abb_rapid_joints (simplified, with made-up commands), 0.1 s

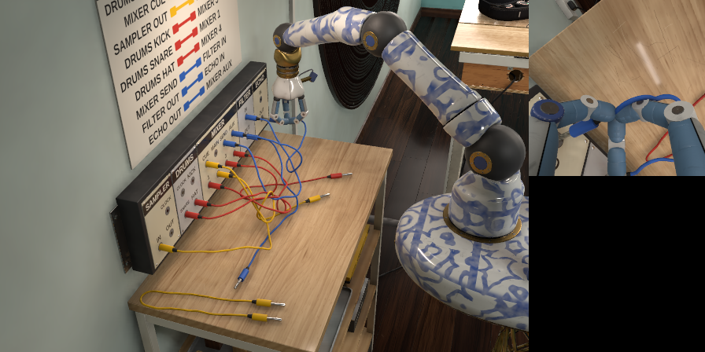R joints 26 53 -3 59 3 67 -147, 601 -275 99, 2 1 -100, -48 88 0, 0, tips 0 -10 133, 5 3 133, -6 3 133. Torso joints 582. Base. Camera 90 1079 896, 33 -76 -56, -93 -37 -5
MoveAbsJ [25.9,52.7,-2.7,59.3,3.1,67.4,-147.3], v10, fine, tool0;
g_MoveTo 0.0;
Set_thumb [0.0,-9.9,132.6];
Set_index [5.3,3.2,132.8];
Set_middle [-6.1,3.3,132.5];
Set_torso [581.8];
Set_base [0.0,0.0,0.0];

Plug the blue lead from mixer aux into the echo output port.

MoveAbsJ [25.8,53.2,-2.6,58.4,3.1,67.7,-147.3], v40, fine, tool0;
Set_thumb [0.0,-5.6,129.4];
Set_index [0.1,0.0,128.6];
Set_middle [0.0,0.3,128.4];
Set_base [-0.1,0.0,0.0];
